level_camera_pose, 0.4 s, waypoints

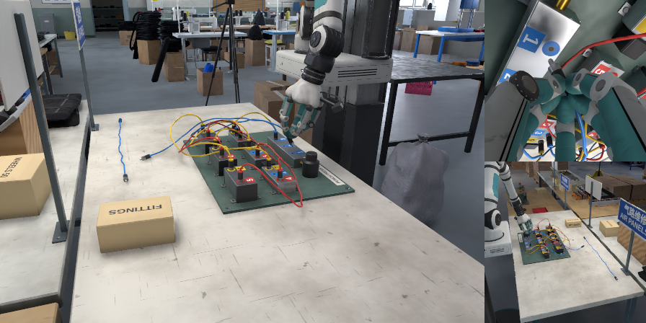R 136 334 1008, -31 95 3, -95 -31 5, 6, tips 0 -12 147, 12 -4 148, 7 9 147, -6 9 147, -12 -4 148. Base. Camera 437, 0 39 92, 100 0 0
R534583502469595503405469505006t500500500i500500500m500500500r500500500l500500500 B500500500

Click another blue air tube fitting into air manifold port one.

R534585502469595502405469505000t500501499i499501499m492498497r509496495l501501499
